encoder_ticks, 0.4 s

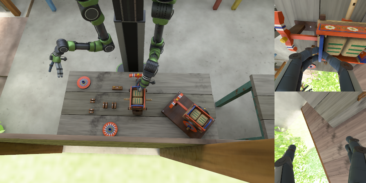R joints 67 -12 132 0 -71 -100, 333 -577 202, 78 -20 -59, 46 83 32, 126, tips 0 -75 146, 12 74 147, -12 74 147. L joints -10 -5 135 11 -88 -159, 430 81 195, -5 -37 -93, 100 -3 -4, 3, tips 0 11 145, 12 -10 146, -12 -9 147. Torso joints 670. Base. Camera 882 108 1302, -35 -3 -94, -3 100 -2
2805,1912,3552,2053,1236,905,126,0,-75,146,12,74,147,-12,74,147,1930,1993,3579,2175,1045,237,3,0,11,145,12,-10,146,-12,-9,147,670,0,0,2048

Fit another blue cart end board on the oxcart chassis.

2805,1912,3552,2053,1236,905,126,0,-75,146,12,74,146,-12,74,147,1929,1981,3566,2175,1070,233,0,0,-1,140,12,0,142,-12,1,143,670,0,0,2048
